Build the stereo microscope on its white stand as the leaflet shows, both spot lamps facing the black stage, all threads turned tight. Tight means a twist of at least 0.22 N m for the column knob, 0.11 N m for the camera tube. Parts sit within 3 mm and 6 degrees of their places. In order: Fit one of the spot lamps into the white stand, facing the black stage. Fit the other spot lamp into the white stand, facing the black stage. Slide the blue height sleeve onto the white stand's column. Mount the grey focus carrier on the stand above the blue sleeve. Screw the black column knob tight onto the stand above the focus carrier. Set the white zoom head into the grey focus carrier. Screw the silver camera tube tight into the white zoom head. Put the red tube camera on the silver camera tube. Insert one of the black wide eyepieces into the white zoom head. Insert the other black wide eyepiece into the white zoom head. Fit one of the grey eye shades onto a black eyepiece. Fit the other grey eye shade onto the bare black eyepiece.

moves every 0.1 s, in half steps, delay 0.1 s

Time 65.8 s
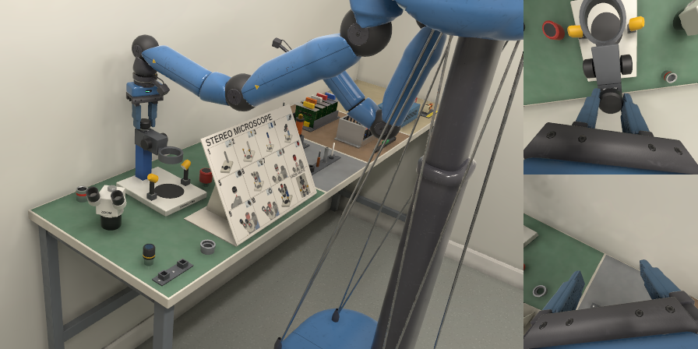C527 R514645705431564533509462592094e614651656 L431664632500600501410501456037e501616595

L502504496498584500500
L502504496498584500500
L502504496498582500500
L502504496498582500500
L502504496498584500500
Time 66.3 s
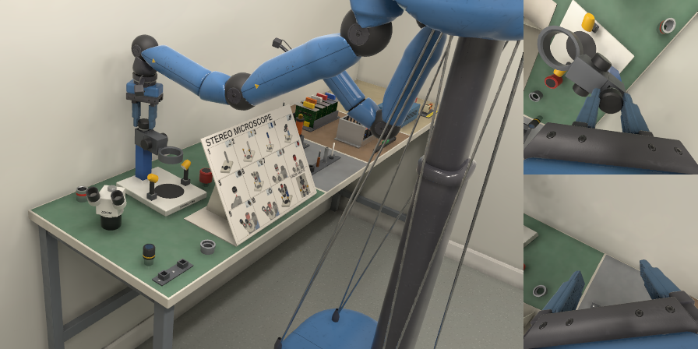C527 R514644705431564533509462592094e614651656 L431664632501600500405501532037e501616595

L502504496500584500500
L502502496500582500500
L502504496500582500500
L502504496500584500500
L502504496500582500500
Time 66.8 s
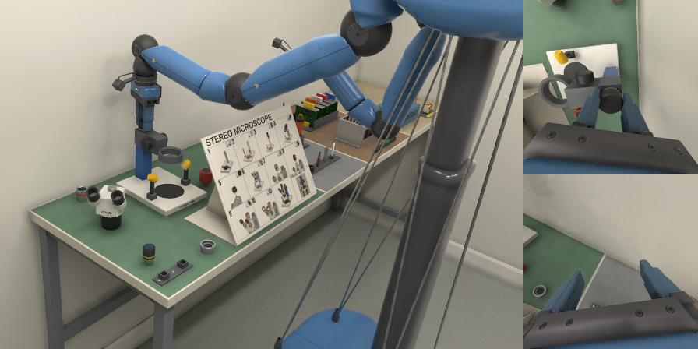C527 R514644705431564533509462592094e614651656 L431664632501600500456500590037e501616595

L502504496500582500500
L502504496500582500500
L502504496500556500500
hold
hold
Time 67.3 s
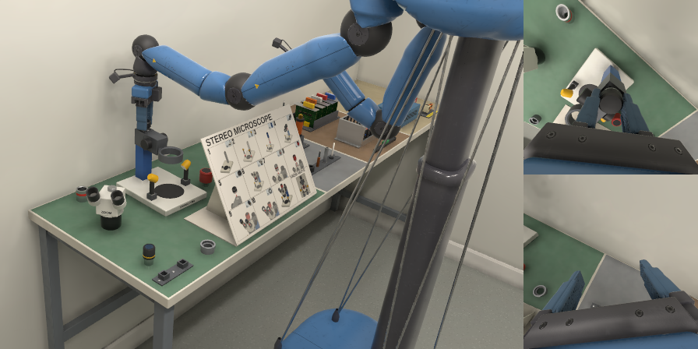C527 R514644705431564533509462592094e614651656 L431664632500600499518500598037e501616595

L500500498
hold
hold
hold
L500500500
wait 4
L500500498500500500510
hold
hold
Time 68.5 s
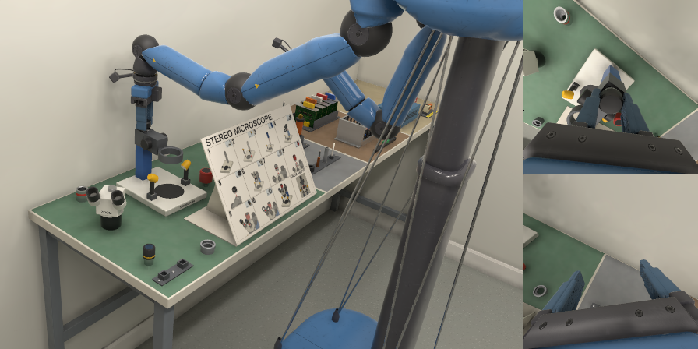C527 R514644705431564533509462592094e614651656 L431664632500600499518500598043e501616595

hold
L500498500500478500500
L502500500500434500500
L502500500500400500500
L502500498500388500500
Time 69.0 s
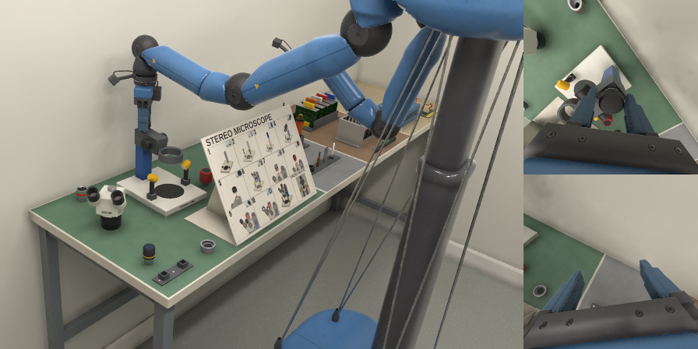C527 R514644705431564533509462592094e614651656 L431664631501600500474501597047e501616595

L500498498500386500500
L500500500500386500500
L502500500500388500500
L502500500500388500500
L500498500500386500500
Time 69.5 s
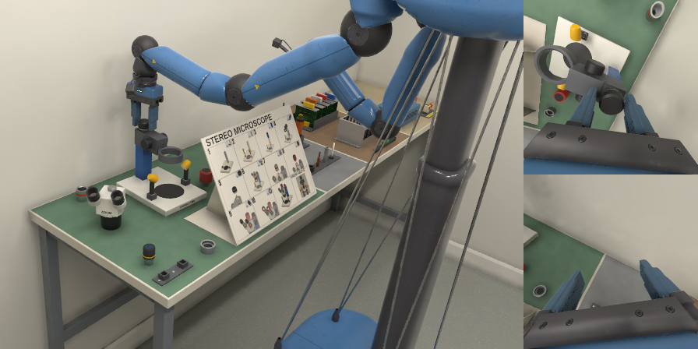C527 R514644705431564533509462592094e614651656 L431664631501600500402501522047e501616595

L500498500500386500500
L500500500500386500500
L500500500500386500500
L500500500500386500500
L502498500500388500500
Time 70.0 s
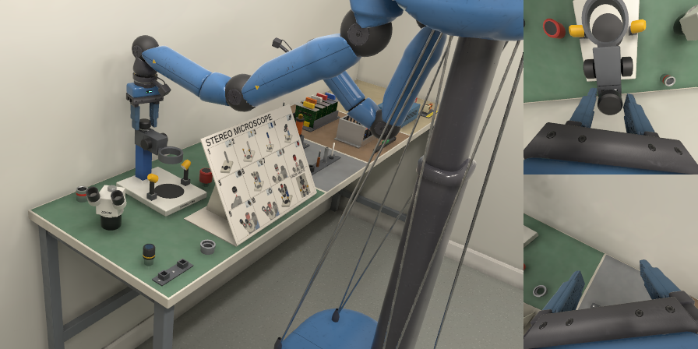C527 R514644705431564533509462592094e614651656 L431664631500600500436500423047e501617595

L502498500500388500500
L500500500500386500500
L500500500500386500500
L500498500500386500500
L500498500500386500500
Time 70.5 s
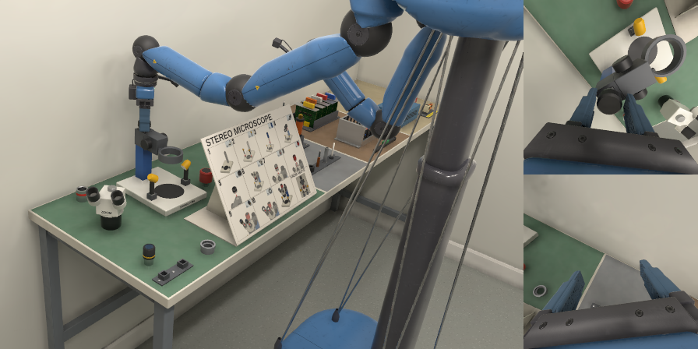C527 R514644705431564533509462592094e614651656 L431664631500600500538500407047e502617595

L500500500500386500500
L500500500500386500500
L500500500500386502500
L500500500500386502500
L502500500500388500500
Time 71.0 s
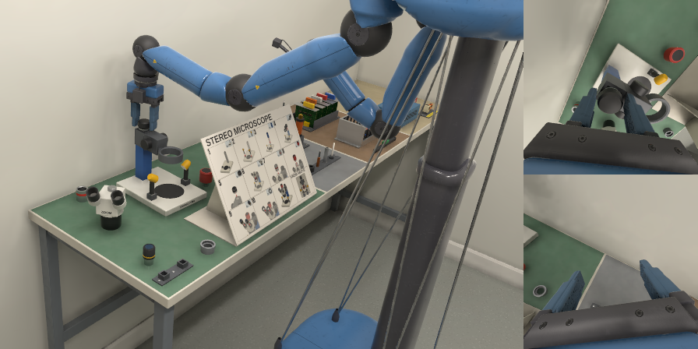C527 R514644705431564533509462592094e614651656 L431664631499600500600501491047e502617595

L500498498502388500500
L500498498500386500500
L500500500500408500460
L500500502500454500460
L502500500500488500460
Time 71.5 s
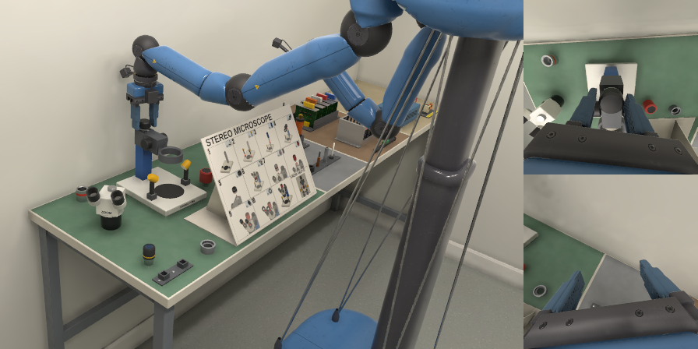C527 R514644705431564533509462592094e614651656 L431664631500600500573500569047e501616595

hold
L500498500500500500460
L500498500500500500490
L500498500500522500490
L500498500500568500490
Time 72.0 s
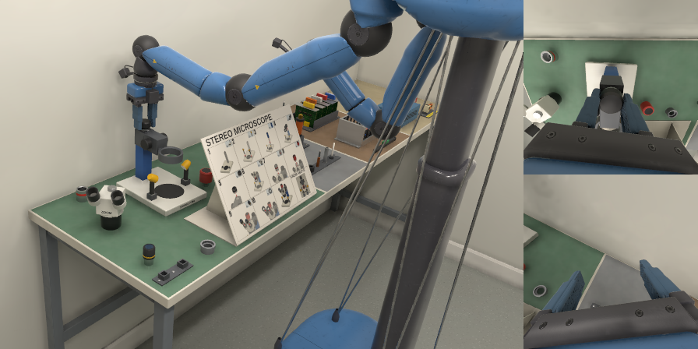C527 R514644705431564533509462592094e614651656 L431664631500600500577500564037e501616595

L500498500500602500500
L500498500500612500500
L500498500500614500500
L502498500500614500500
L502498500500614500500
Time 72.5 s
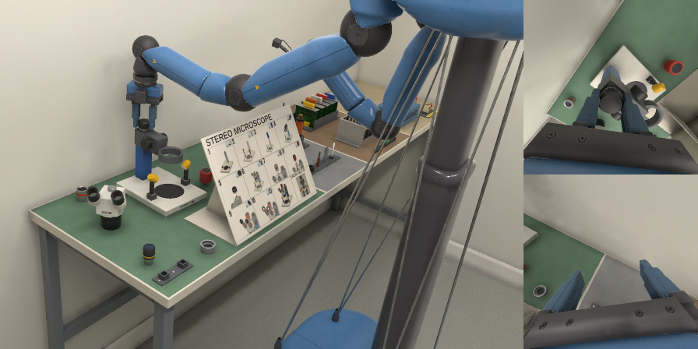C527 R514644705431564533509462592094e614651656 L431664631499600500594501467037e502617595

L504498500500614500500
L504498500500614500500
L504498500500614500500
L504498500500614500500
L506498498500612500500
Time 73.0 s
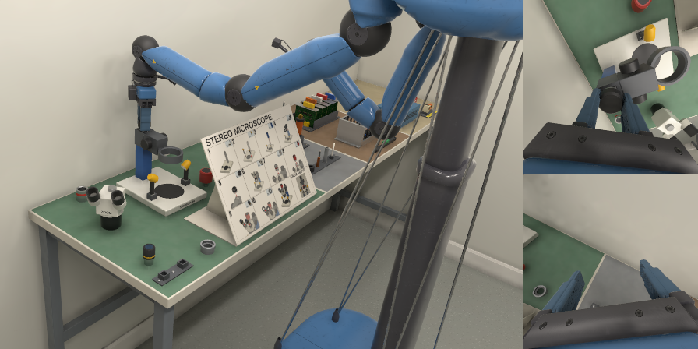C527 R514645705431564533509462592094e614651656 L431664632499600501503501400037e501617595

L506498498500614500500
L506498498498614500500
L506498498498614500500
L506498496498614500500
L506498496498614500500
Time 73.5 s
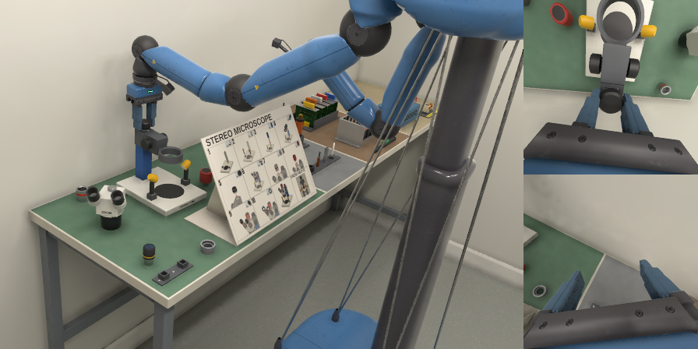C527 R514645705431564533509462592094e614651656 L431664632500600501419501442037e501617595

L504498496498614500500
L504498494498614500500
L504498494498612500500
L502498494498614500500
L502498494498614500500
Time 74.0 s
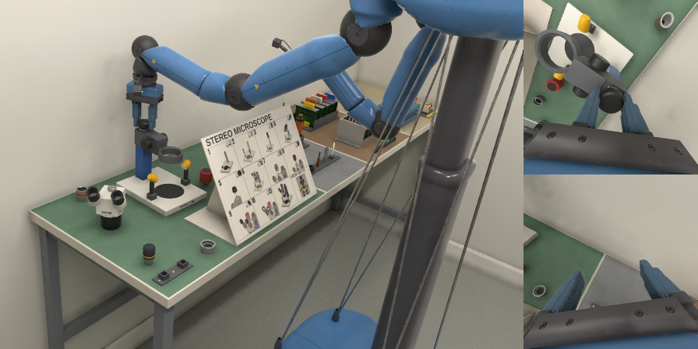C527 R514645705431564533509462592094e614651656 L431664632501600500411501545037e501616595

L502498494500612502500
L500498494500614502500
L500498496500614500500
L500498496500614502500
L500498496500592502500
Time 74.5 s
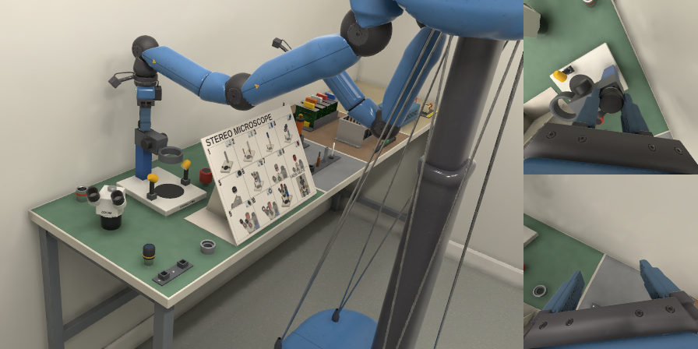C527 R514644705431564533509462592094e614651656 L431665632500600500498500600037e501616595

L500498496500546500500
hold
hold
L500498496500500500510
hold
hold
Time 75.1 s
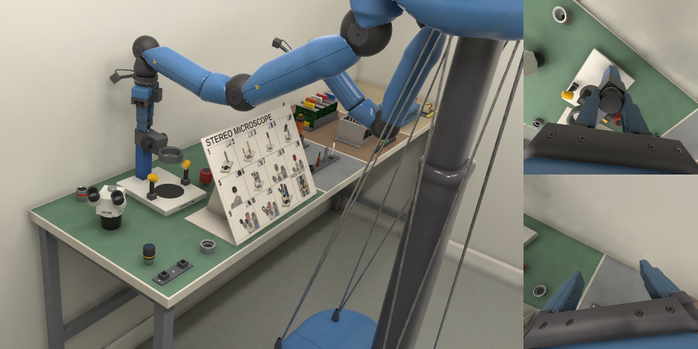C527 R514645705431564533509462592094e614651656 L431665632500600500519500598037e501617595

hold
L500500500500494500500
L500500502500456500500
L500500502500412500500
L500500500500390500500
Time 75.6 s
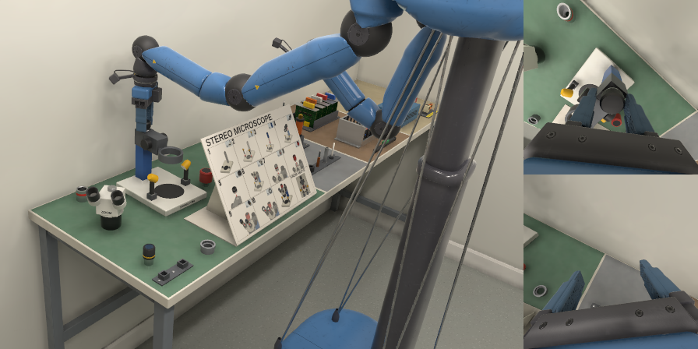C527 R514644705431564533509462592094e614651656 L431664631500600500495500600047e501616595

L500500500500386500500
L502498500500386500500
L502498500500386500500
L500500500500386500500
L500500500500386500500
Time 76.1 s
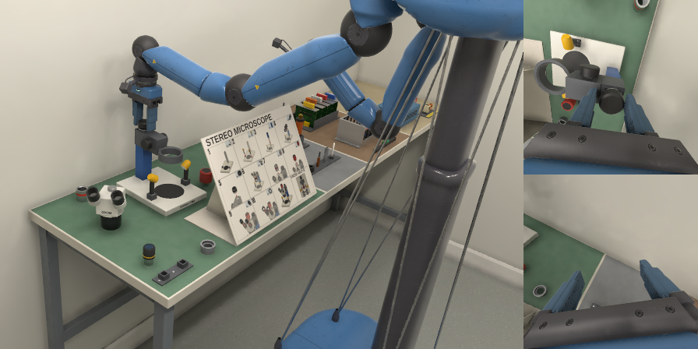C527 R514644705431564533509462592094e614651656 L431664631500600500409500542047e501616595

L500500500500388500500
L500500500500386500500
L500498498500386500500
L502498498500386500500
L502500500500386500500
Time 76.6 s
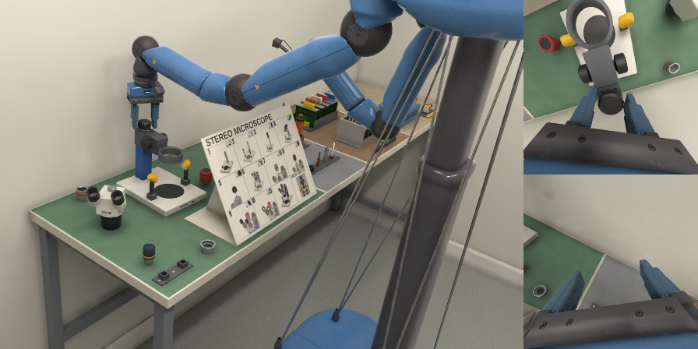C527 R514644705431564533509462592094e614651656 L431664631500600500421500439047e501617595

L500500502500388500500
L500498500502386500500
L500498500502386500500
L500500500500386500500
L500500500500386500500
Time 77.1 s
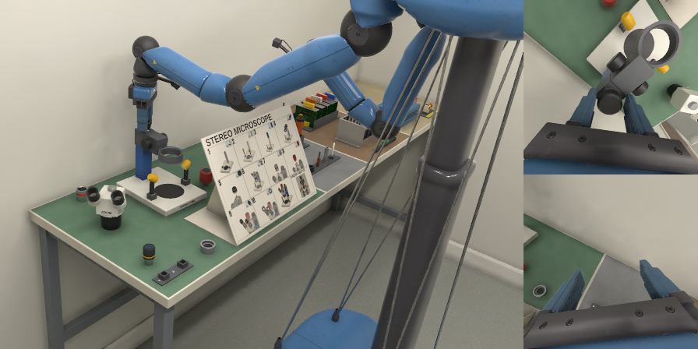C527 R514644705431564533509462592094e614651656 L431664631500600501517501401047e502617595

L500498500500386500500
L500498500500388500500
L500500500500388500500
L500500498500386500500
L500498498500386500500
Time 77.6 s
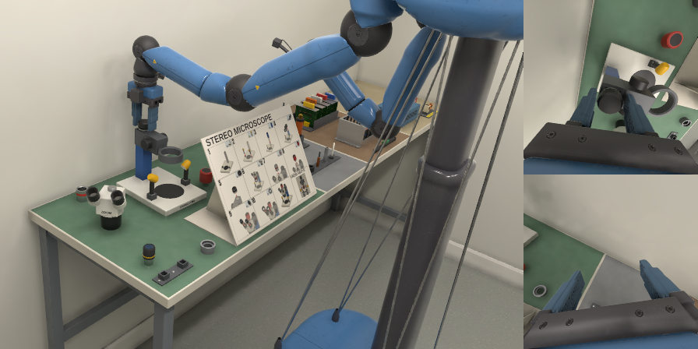C527 R514644705431564533509462592094e614651656 L431665631500600500595500470047e501617595

L502498500500388500500
L502500500500386500500
L500500500500392500460
L500500500500430500460
L500500500500474500460
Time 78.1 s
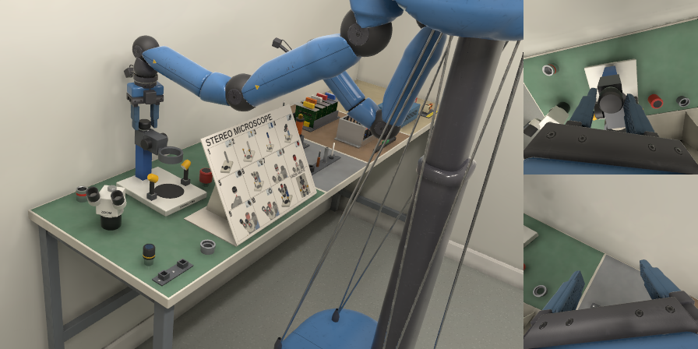C527 R514644705431564533509462592094e614651656 L431664631500600500575500566047e501616595

L500500500500496500460
L500500498500500502490
L500500498500500502490
L500500498500506500490
L500500500498544500500
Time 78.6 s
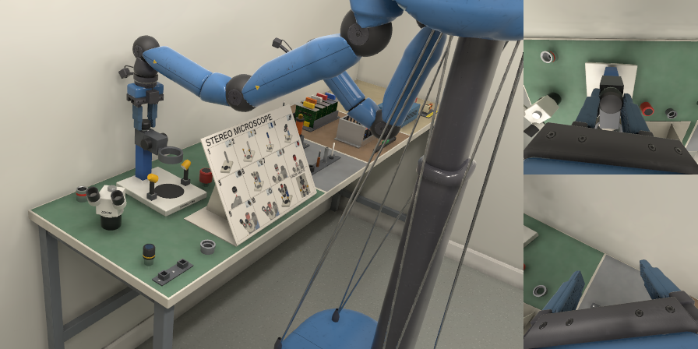C527 R514644705431564533509462592094e614651656 L431664631500600500572500569037e502617595

L500500500498588500500
L500500500500610500500
L500500500500614500500
L502500500500614500500
L502500500500614500500
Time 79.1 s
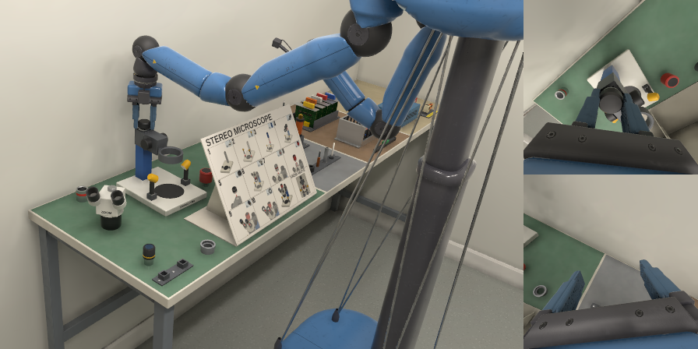C527 R514644705431564533509462592094e614651656 L431664631500600500599500488037e501617595

L502500500500614500500
L502500500500614500500
L504500500500614500500
L504500500500614500500
L504500498500614500500
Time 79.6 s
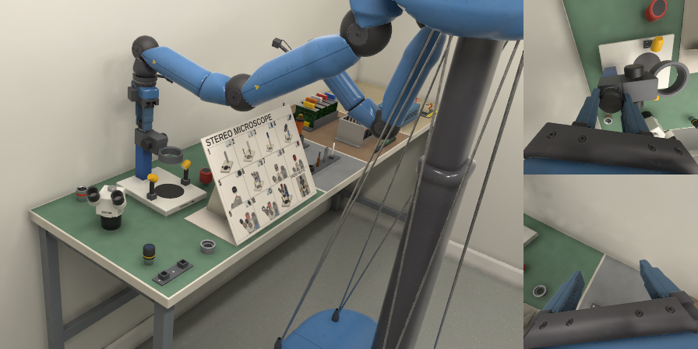C527 R514645705431564533509462592094e614651656 L431665632500600500536500407037e501617595

L504500498500614500500
L504500498500612500500
L506500498500614500500
L506500498500614500500
L504500496498614498500
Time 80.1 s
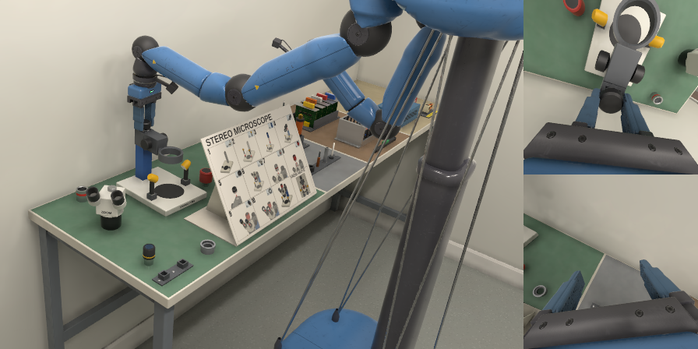C527 R514645705431564533509462592094e614651656 L431665632500600501434500425037e502617595

L504500496498614498500
L504500496498614500500
L504500496498614500500
L504500494498614500500
L502500494500614500500
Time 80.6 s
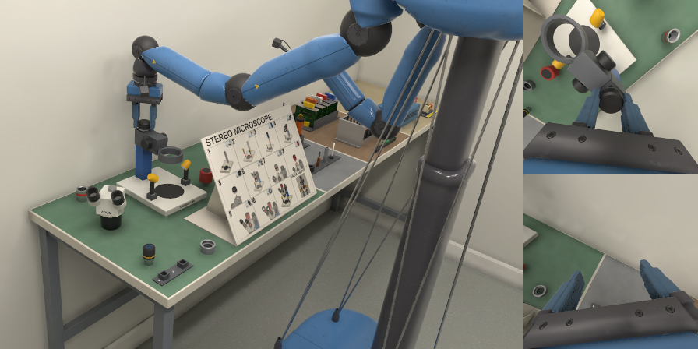C527 R514645705431564533509462592094e614651656 L431665632500600500403500524037e501616595

L502500494500614500500
L502500496498614500500
L500500496498614500500
L500500496500614500500
L500500496500608500500
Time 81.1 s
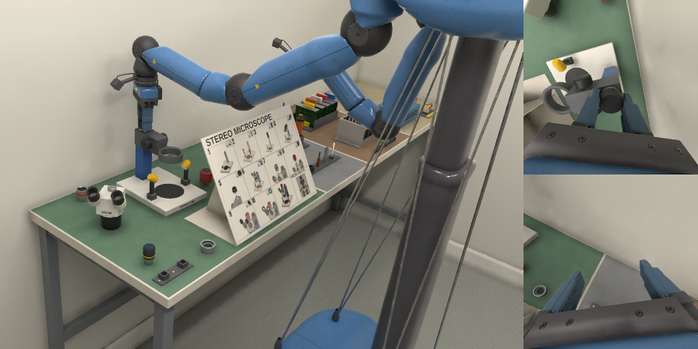C527 R514644705431564533509462592094e614651656 L431665632500600500476500597037e501616595

L500500496500570500500
hold
L500500496500504500500
hold
hold
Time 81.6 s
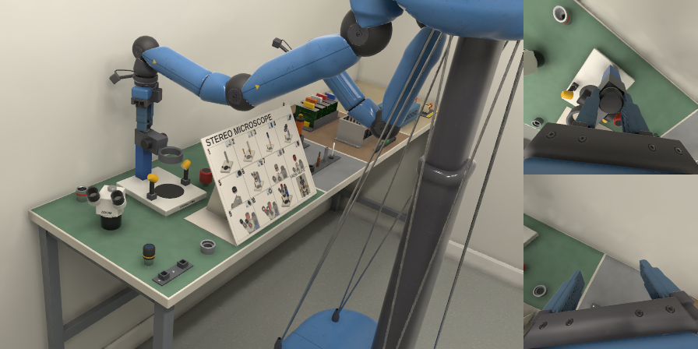C527 R514644705431564533509462592094e614651656 L431665632500600500519500598037e501616595

L500500498500498500510
hold
hold
hold
L500500498500500500500
hold
